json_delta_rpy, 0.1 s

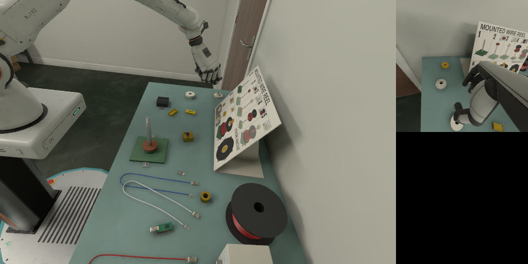R 694 461 126, 0 30 -95, 78 -59 -18, 36, tips 21 27 164, 21 106 165, 9 62 105, -14 57 94, -30 56 85. Base. Camera 616 -473 574, 6 75 -66, 99 2 11

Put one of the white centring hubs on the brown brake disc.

{"arm": {"position": {"x": -0.3, "y": 0.4, "z": 0.1}}, "base": {"forward": 1.2, "left": 15.2, "turn_left": 0.0}}
